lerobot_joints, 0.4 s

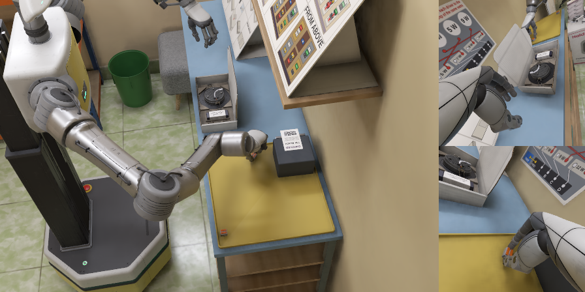R joints 59 64 -82 109 59 -27 22, 647 -196 823, 6 6 -100, 65 76 9, 7, tips 16 33 135, 17 65 136, 7 47 73, -11 44 64. L joints 112 85 -148 126 47 1 40, 542 305 935, 5 -7 -100, -63 77 -9, 40, tips 14 -23 134, 25 -79 136, 6 -79 136, -11 -79 132. Torso joints 696. Base. Camera 455 -1254 2170, 5 64 -77, 99 -15 -6
{"right_j1.pos": 59.3, "right_j2.pos": 63.7, "right_j3.pos": -81.8, "right_j4.pos": 108.6, "right_j5.pos": 58.5, "right_j6.pos": -27.4, "right_j7.pos": 21.6, "right_grip.pos": 7, "right_thumb_x.pos": 15.6, "right_thumb_y.pos": 33.1, "right_thumb_z.pos": 134.6, "right_index_x.pos": 16.6, "right_index_y.pos": 65.4, "right_index_z.pos": 136.0, "right_middle_x.pos": 7.1, "right_middle_y.pos": 47.3, "right_middle_z.pos": 72.6, "right_ring_x.pos": -11.0, "right_ring_y.pos": 44.4, "right_ring_z.pos": 63.5, "left_j1.pos": 112.2, "left_j2.pos": 84.9, "left_j3.pos": -147.6, "left_j4.pos": 125.8, "left_j5.pos": 46.6, "left_j6.pos": 1.0, "left_j7.pos": 40.0, "left_grip.pos": 38, "left_thumb_x.pos": 14.0, "left_thumb_y.pos": -22.6, "left_thumb_z.pos": 134.2, "left_index_x.pos": 25.1, "left_index_y.pos": -78.8, "left_index_z.pos": 135.6, "left_middle_x.pos": 6.2, "left_middle_y.pos": -78.6, "left_middle_z.pos": 135.5, "left_ring_x.pos": -11.2, "left_ring_y.pos": -79.2, "left_ring_z.pos": 131.6, "t1.pos": 696.2, "forward.pos": 0.0, "left.pos": 0.0, "turn_left.pos": 0.0}

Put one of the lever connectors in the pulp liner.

{"right_j1.pos": 60.9, "right_j2.pos": 65.0, "right_j3.pos": -81.6, "right_j4.pos": 110.1, "right_j5.pos": 60.4, "right_j6.pos": -28.4, "right_j7.pos": 21.4, "right_grip.pos": 0, "right_thumb_x.pos": 16.6, "right_thumb_y.pos": 43.7, "right_thumb_z.pos": 131.7, "right_index_x.pos": 18.0, "right_index_y.pos": 54.9, "right_index_z.pos": 132.9, "right_middle_x.pos": 7.1, "right_middle_y.pos": 47.3, "right_middle_z.pos": 68.9, "right_ring_x.pos": -11.0, "right_ring_y.pos": 44.9, "right_ring_z.pos": 61.3, "left_j1.pos": 112.2, "left_j2.pos": 84.9, "left_j3.pos": -147.6, "left_j4.pos": 125.8, "left_j5.pos": 46.6, "left_j6.pos": 1.0, "left_j7.pos": 40.0, "left_grip.pos": 38, "left_thumb_x.pos": 14.1, "left_thumb_y.pos": -23.0, "left_thumb_z.pos": 134.4, "left_index_x.pos": 25.1, "left_index_y.pos": -78.9, "left_index_z.pos": 135.6, "left_middle_x.pos": 6.9, "left_middle_y.pos": -78.1, "left_middle_z.pos": 135.3, "left_ring_x.pos": -11.1, "left_ring_y.pos": -79.3, "left_ring_z.pos": 131.6, "t1.pos": 696.2, "forward.pos": 0.0, "left.pos": -0.2, "turn_left.pos": 0.0}
